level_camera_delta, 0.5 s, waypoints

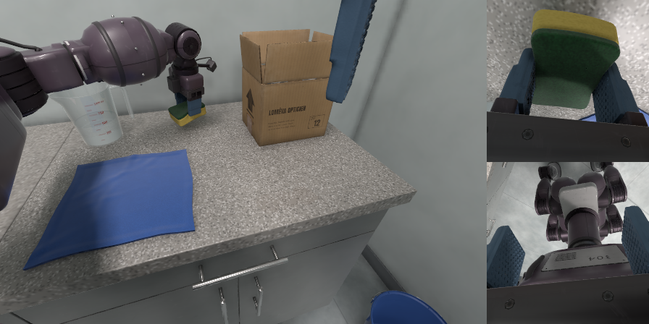R 109 40 116, 0 100 0, 88 0 -48, 94. L -163 266 614, -9 99 10, 67 13 -73, 54. Camera 339, 0 61 79, 100 0 0

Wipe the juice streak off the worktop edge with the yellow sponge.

R500500500 L494543513501501500498
